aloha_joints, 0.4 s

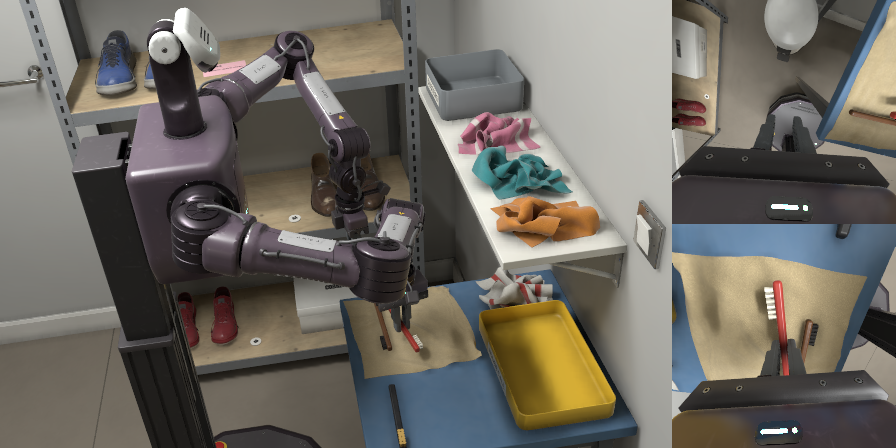R joints 80 21 -104 95 -73 -11 60, 428 -49 41, 0 0 -100, -98 -22 0, 10. L joints 100 51 -125 123 -64 -9 -12, 362 208 72, 0 0 -100, 18 -98 0, 25. Torso joints 762. Base. Camera 240 -1318 1207, 4 82 -57, 99 -12 -9
[1.739, 0.886, -2.176, 2.138, -1.109, -0.162, -0.205, 0.22, 1.405, 0.367, -1.818, 1.652, -1.270, -0.184, 1.055, 0.09, 0.762, 0.000, 0.000, 0.000]

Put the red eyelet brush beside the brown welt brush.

[1.739, 0.886, -2.176, 2.139, -1.109, -0.162, -0.204, 0.22, 1.403, 0.265, -1.821, 1.604, -1.276, -0.176, 1.249, 0.07, 0.762, 0.000, 0.000, 0.000]
